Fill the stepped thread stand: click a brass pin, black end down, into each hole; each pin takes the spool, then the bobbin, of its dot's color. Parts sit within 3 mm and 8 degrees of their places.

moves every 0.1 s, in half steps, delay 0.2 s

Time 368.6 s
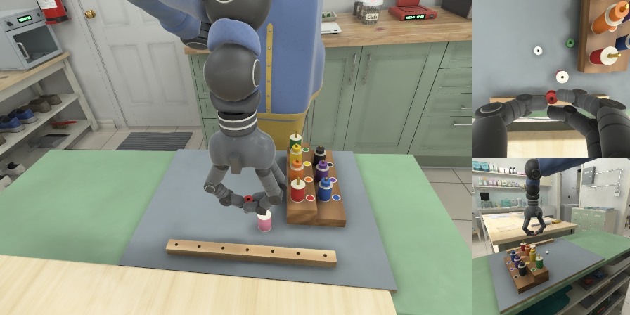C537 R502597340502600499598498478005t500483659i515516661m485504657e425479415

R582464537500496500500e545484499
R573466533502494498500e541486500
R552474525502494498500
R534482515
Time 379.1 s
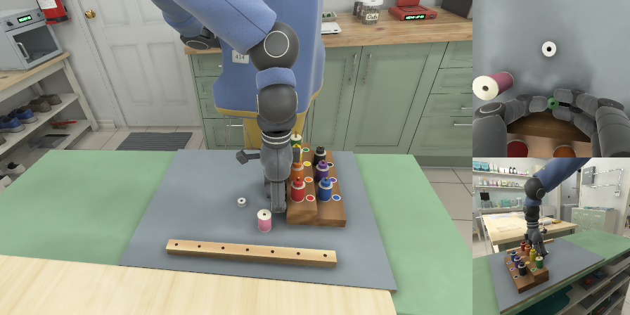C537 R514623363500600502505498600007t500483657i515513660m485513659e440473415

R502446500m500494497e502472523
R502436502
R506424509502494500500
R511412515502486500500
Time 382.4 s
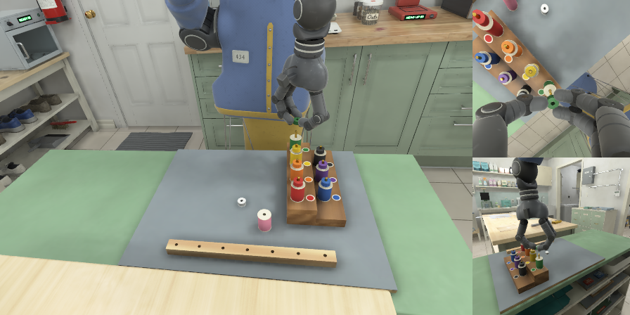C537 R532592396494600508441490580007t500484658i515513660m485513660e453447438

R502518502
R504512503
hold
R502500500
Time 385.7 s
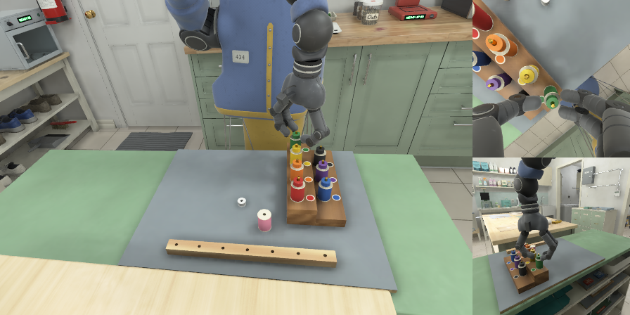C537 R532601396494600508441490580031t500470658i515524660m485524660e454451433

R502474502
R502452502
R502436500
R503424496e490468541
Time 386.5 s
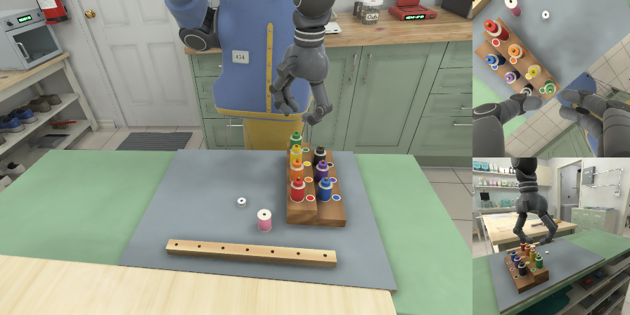C537 R533581395495600507441491580028t500474658i515525660m485524660e452441446

R512454480e513490515
R512462480e516492509
R512470482e517494505
R511478486e514498503
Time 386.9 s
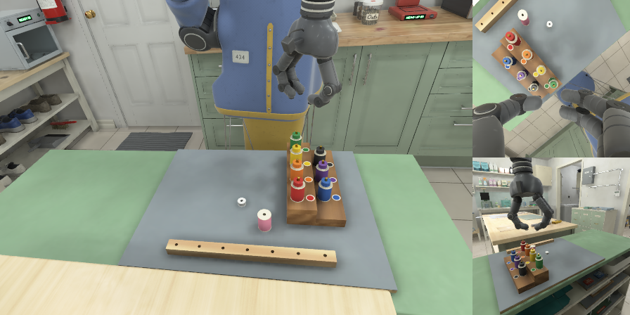C537 R535569391495600508441491580028t500474658i515525660m485524660e454438450

R511484488e512500500
R507490493e508500500
R505494497e504500499
hold
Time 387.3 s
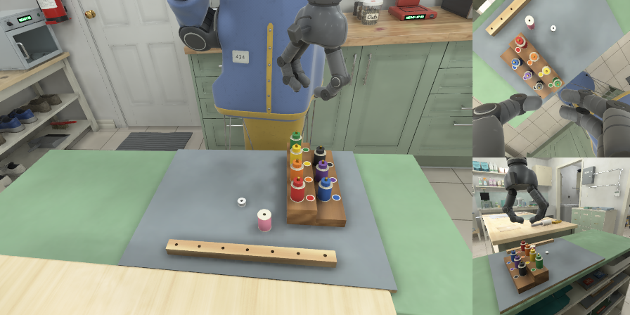C537 R536565388495600508441490580028t500474658i515525660m485524660e457438451

hold
hold
hold
hold
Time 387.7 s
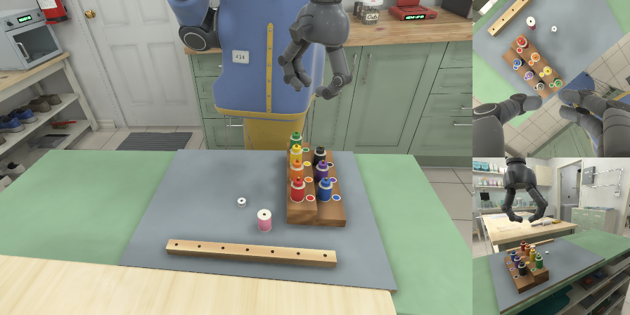C537 R536565387495600508441491580028t500474658i515525660m485524660e457438451

hold
hold
hold
hold
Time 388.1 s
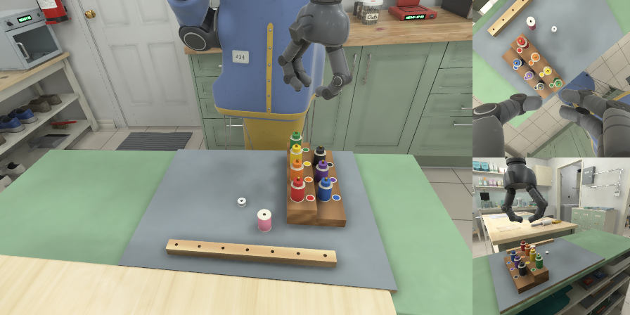C537 R536565387495600508441491580028t500474658i515525660m485524660e457438451

hold
hold
hold
hold
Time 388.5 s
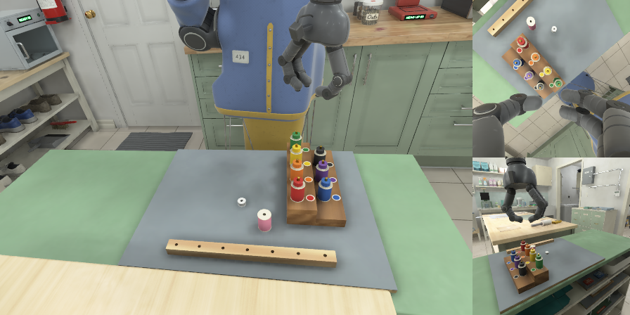C537 R536565387495600508441491580028t500474658i515525660m485524660e457438451

done
